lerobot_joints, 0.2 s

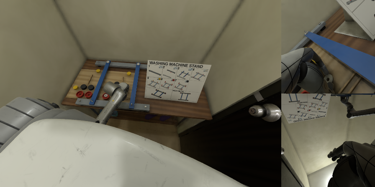R joints -59 13 -19 94 -10 101 -120, 79 -291 192, 44 -35 82, 51 85 9, 104, tips 9 -10 133, 25 112 135, 7 113 135, -11 113 131. L joints -10 13 -9 117 5 -69 11, 474 305 12, 0 0 -100, -100 2 0, 9, tips 17 -33 122, 18 -70 123, 7 -47 78, -11 -43 70. Torso joints 854. Base. Camera 113 26 718, 49 20 -85, 38 -93 0
{"right_j1.pos": -58.5, "right_j2.pos": 12.6, "right_j3.pos": -18.5, "right_j4.pos": 93.8, "right_j5.pos": -10.2, "right_j6.pos": 100.6, "right_j7.pos": -120.2, "right_grip.pos": 100, "right_thumb_x.pos": 8.7, "right_thumb_y.pos": -10.1, "right_thumb_z.pos": 133.0, "right_index_x.pos": 24.9, "right_index_y.pos": 112.4, "right_index_z.pos": 134.9, "right_middle_x.pos": 6.5, "right_middle_y.pos": 112.8, "right_middle_z.pos": 135.3, "right_ring_x.pos": -11.4, "right_ring_y.pos": 113.2, "right_ring_z.pos": 131.3, "left_j1.pos": -9.6, "left_j2.pos": 13.2, "left_j3.pos": -9.4, "left_j4.pos": 117.3, "left_j5.pos": 4.9, "left_j6.pos": -69.0, "left_j7.pos": 11.4, "left_grip.pos": 9, "left_thumb_x.pos": 16.8, "left_thumb_y.pos": -32.8, "left_thumb_z.pos": 122.0, "left_index_x.pos": 17.9, "left_index_y.pos": -70.2, "left_index_z.pos": 123.3, "left_middle_x.pos": 6.9, "left_middle_y.pos": -46.8, "left_middle_z.pos": 78.4, "left_ring_x.pos": -10.7, "left_ring_y.pos": -43.2, "left_ring_z.pos": 70.3, "t1.pos": 854.2, "forward.pos": 0.0, "left.pos": 0.0, "turn_left.pos": 0.0}

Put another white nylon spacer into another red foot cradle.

{"right_j1.pos": -58.5, "right_j2.pos": 12.6, "right_j3.pos": -18.5, "right_j4.pos": 93.8, "right_j5.pos": -10.3, "right_j6.pos": 100.6, "right_j7.pos": -120.2, "right_grip.pos": 100, "right_thumb_x.pos": 8.8, "right_thumb_y.pos": -9.9, "right_thumb_z.pos": 133.1, "right_index_x.pos": 24.9, "right_index_y.pos": 112.2, "right_index_z.pos": 134.9, "right_middle_x.pos": 6.5, "right_middle_y.pos": 112.7, "right_middle_z.pos": 135.4, "right_ring_x.pos": -11.4, "right_ring_y.pos": 113.0, "right_ring_z.pos": 131.4, "left_j1.pos": -9.5, "left_j2.pos": 13.3, "left_j3.pos": -9.4, "left_j4.pos": 117.8, "left_j5.pos": 5.0, "left_j6.pos": -69.6, "left_j7.pos": 11.5, "left_grip.pos": 0, "left_thumb_x.pos": 16.8, "left_thumb_y.pos": -36.7, "left_thumb_z.pos": 121.1, "left_index_x.pos": 18.1, "left_index_y.pos": -65.7, "left_index_z.pos": 121.8, "left_middle_x.pos": 6.8, "left_middle_y.pos": -46.8, "left_middle_z.pos": 75.9, "left_ring_x.pos": -10.7, "left_ring_y.pos": -43.2, "left_ring_z.pos": 67.3, "t1.pos": 854.1, "forward.pos": 0.0, "left.pos": 0.0, "turn_left.pos": 0.0}
